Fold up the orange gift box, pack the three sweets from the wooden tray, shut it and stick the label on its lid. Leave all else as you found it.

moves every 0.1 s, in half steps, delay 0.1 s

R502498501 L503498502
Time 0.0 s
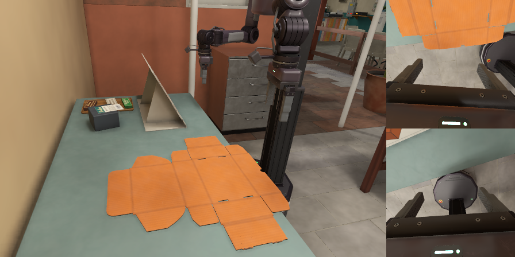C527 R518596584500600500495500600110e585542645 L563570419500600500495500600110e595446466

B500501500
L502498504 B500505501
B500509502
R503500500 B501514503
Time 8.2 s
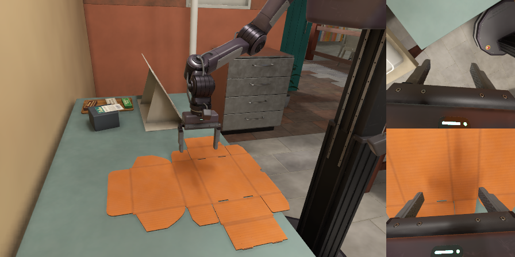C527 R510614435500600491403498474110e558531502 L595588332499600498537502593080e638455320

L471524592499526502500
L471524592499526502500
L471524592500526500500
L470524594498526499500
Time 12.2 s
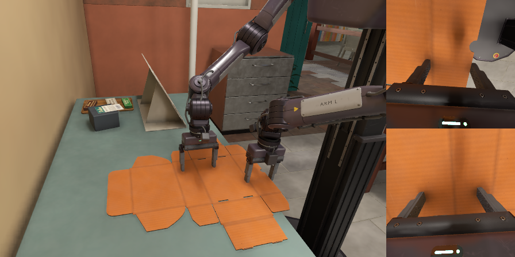C527 R511633435502600492403500474104e555529493 L561634422494600498597506525080e607534362

L488484496
L487472498
L484464498
R511520505 L480460498e494494491
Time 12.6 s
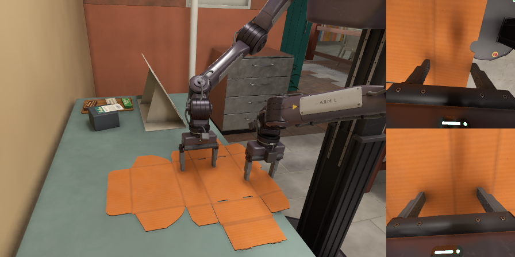C527 R511633435502600492403500474104e556530494 L561630421495600498597505525082e607534362

L473460496
L468460497
L462462495
R509520504 L451466492
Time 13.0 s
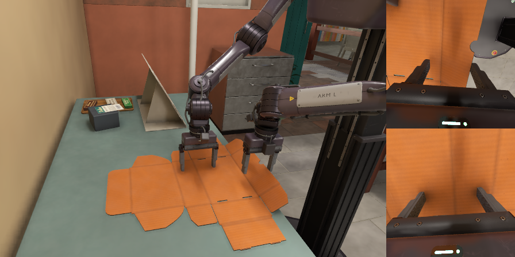C527 R510633435502600492403500475103e556530494 L557623420496600498597504525082e607533361

R507520505 L444472489
R505520503 L436484486
R502520504 L436494484
L437502482
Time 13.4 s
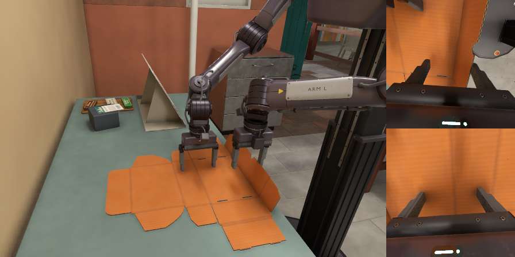C527 R510633435502600492403500474103e555529493 L547618418496600499597504525081e602533364

L438510483
L443520484
L449530486
L459540488
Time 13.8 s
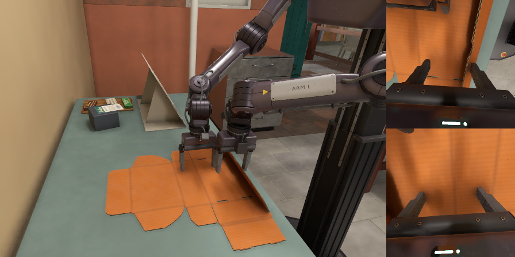C527 R510633435502600492403500474104e555529493 L534621415495600498597505526081e595531367

L470544491
L481534492
hold
hold
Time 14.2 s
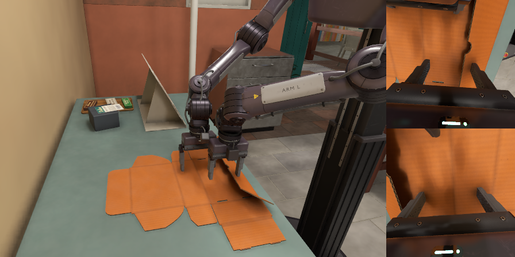C527 R510633435502600492403500474104e555529492 L530625414498600500597502525082e589530371

hold
hold
L496514495
L519486501
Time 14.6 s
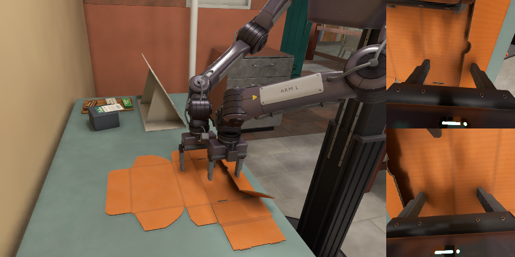C527 R510633435502600492403500474104e555529493 L530626414498600499597502525081e589530371

L546454508
L567438506
L574436499499500504482
L581448486503500502500
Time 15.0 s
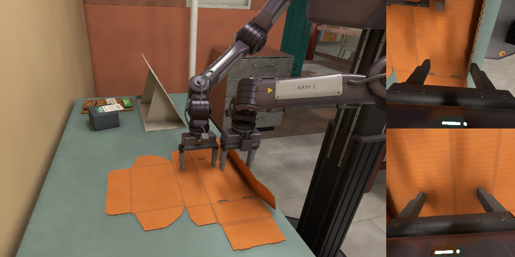C527 R510633435502600492403500474104e555530493 L541616415495600498596506526080e597532365

L583466476506500499500
L588484467508500499500
L590496463511500498500
L589500461511502498500
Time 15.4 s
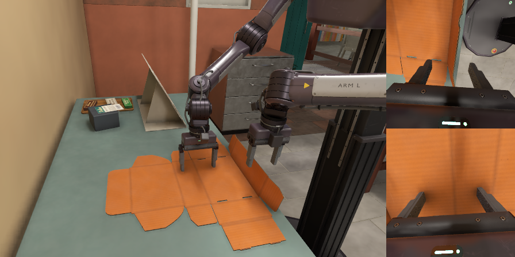C527 R510633435502600492403500474104e555529493 L560610409494600503596505526066e613530353

L588502459511502498500
L588502462514500498500
L582500465513500499500
L550500479
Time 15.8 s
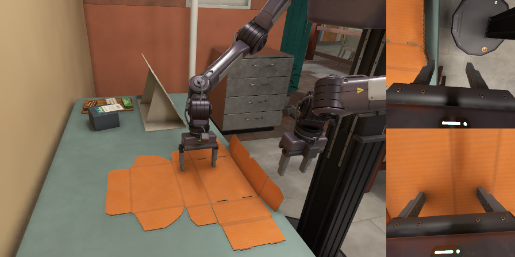C527 R510633435502600492403500474104e555529493 L579610400496599513597501526063e630519339

hold
L500500503501500498500
hold
hold
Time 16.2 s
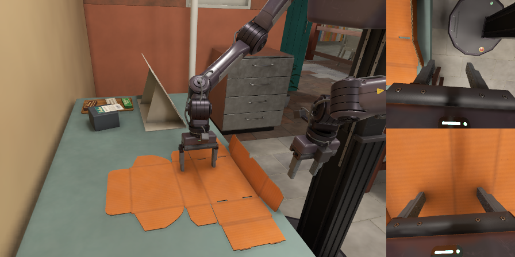C527 R510633435502600492403500474104e555529493 L583610398496599515597500526063e635514334

hold
hold
L497500500
L496502502
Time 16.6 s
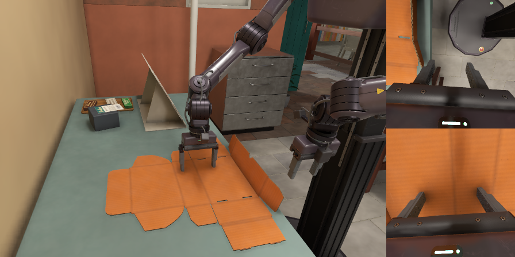C527 R510633435502600492403500474104e555529493 L583610398496599515597500526063e635514334

hold
hold
hold
L501534496
L501568488500502500500
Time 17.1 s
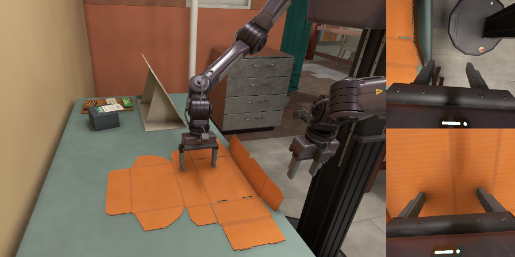C527 R510633435502600492403500474104e555529493 L583610398496599515597500526063e634514335

L499576487
L493572485
L475556480
L456536476500502500500
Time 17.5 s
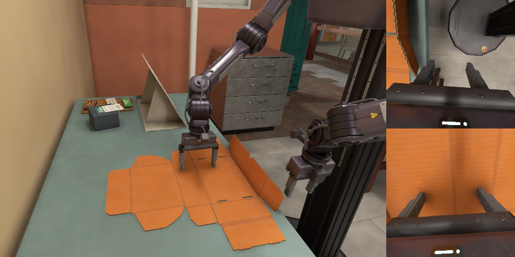C527 R510633435502600492403500474104e555529493 L583626395496599515597500525063e633519338

L449518478
L447506484
L450500491
L453498496
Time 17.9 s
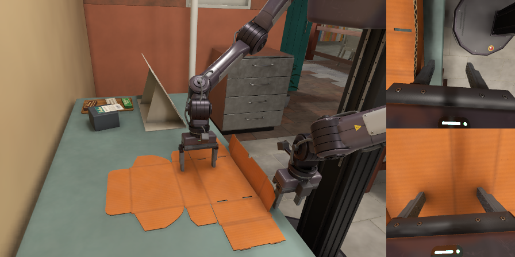C527 R510633435502600492403500474104e555529493 L572632390496599515597500524062e627522342

L454498506
L452498520e463514518
L454496534
L457492546
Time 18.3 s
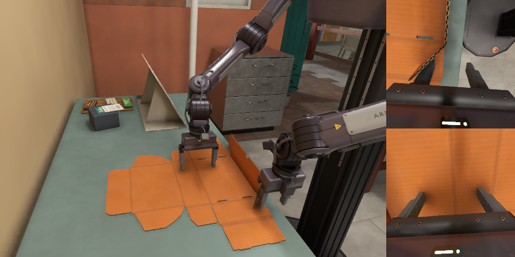C527 R510633435502600492403500474104e555530493 L562631392496599515597500524062e620525345

L467486560
L477482570
L495478573
L506474563499500502460
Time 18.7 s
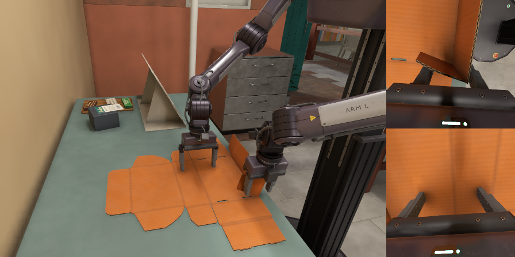C527 R510633435502600492403500474104e555530493 L555629404496599515597500524062e614529352

L505482538497500510460
L498492513496500517460
L497496500497500510500
L498498499499500504460
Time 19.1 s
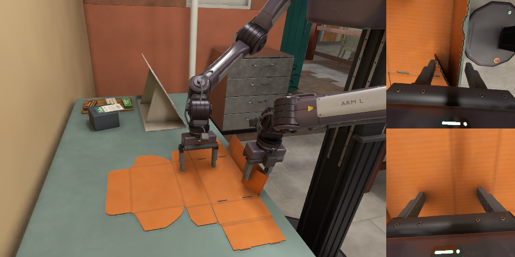C527 R510633435502600492403500474104e555530493 L555625413490599513597507524052e615530353

L500500500500500500463
L500502500500500500500
hold
L500500500500500500513
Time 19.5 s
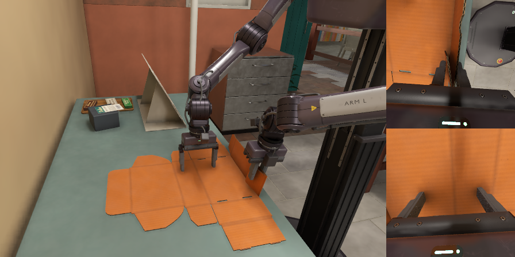C527 R510633435502600492403500474104e555530493 L555624412488598513597509524014e616530352

hold
hold
hold
hold
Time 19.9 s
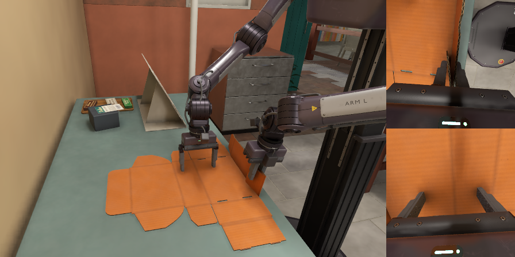C527 R510633435502600492403500474104e555530493 L554624412487598513596510525022e616530352

hold
hold
hold
hold
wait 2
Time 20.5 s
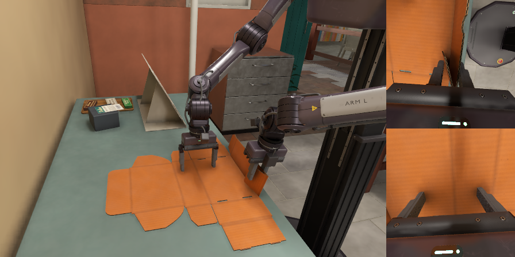C527 R510633435502600492403500474104e555530493 L555624412488598513597509524027e616530352

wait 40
L492498497
L485492494
L484474491
L490454490
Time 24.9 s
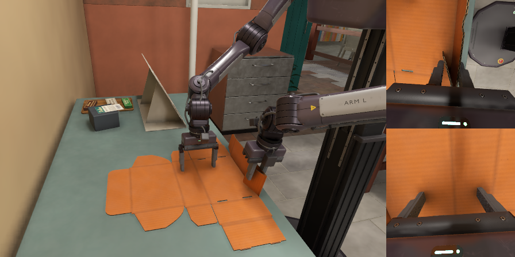C527 R510633435502600492403500474104e555530493 L553624412488598513597509524027e615530352

L497440490
L501438491
L502462494
L501488498
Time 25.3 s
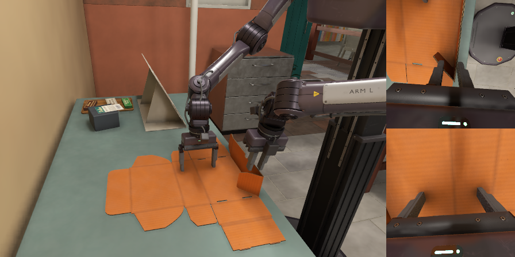C527 R510633435502600492403500474104e555530493 L552612409487598513596509524027e616528349

hold
hold
hold
hold
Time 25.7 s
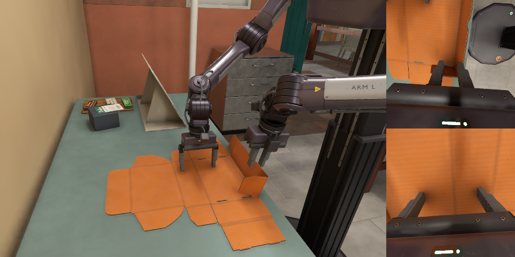C527 R510633435502600492403500474104e555530493 L552610409488598513597509524027e616528349

hold
hold
L499500484500486497540
L497500466500470493540
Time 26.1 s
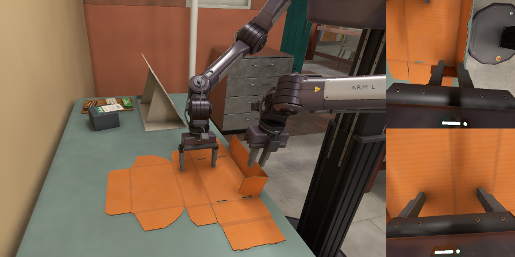C527 R510633435502600492403500474104e555530493 L552610409488598513597509524027e616528349

L497500459500464493540
L498498462500464493540
L496498460500464493540
L496498460500466493500
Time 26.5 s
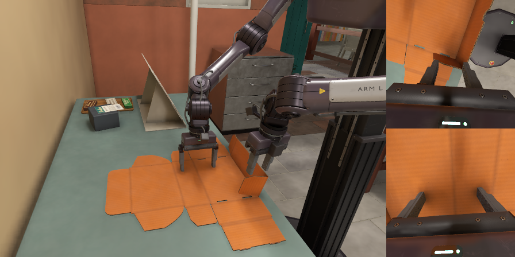C527 R510633435502600492403500474104e555530493 L552610401490599510588504548055e619527348

L498500462500466493500
L497500463500464493500
L495500462500464493500
L495502462500466493500
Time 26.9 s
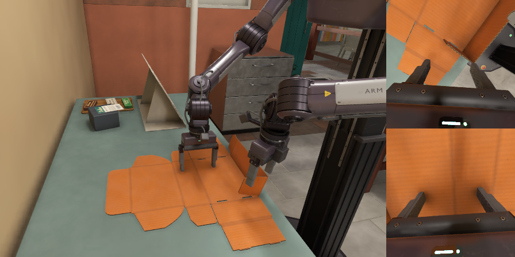C527 R510633435502600492403500474104e555530493 L551610392493599508571500570081e620527348

L497504463500466493500
L496506465500464493500
L494510467499464494500
L494512467499466494500
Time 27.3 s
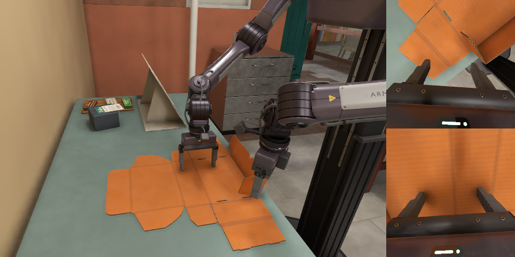C527 R510633435502600492403500474104e555530493 L550610383496600507549496587081e620528348

L493516468501466496500
L490520469501464496500
L492526470501464496500
L489528470500464497500
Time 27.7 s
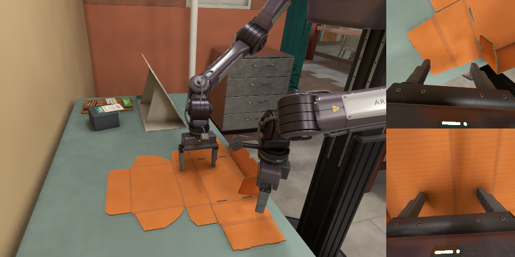C527 R510633435502600492403500474104e555530493 L549614376498600507523494597081e620528349

L491532471500466497500
L488536472498466499500
L487538474498464499500
L490540476500466497500
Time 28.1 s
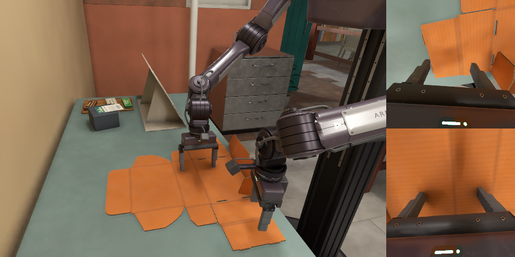C527 R510633435502600492403500474104e555530493 L547622369498600506496494600081e619530351

L490548486501476498500
L493552495500486500500
R503520502 L495532507
R504520501 L496508512
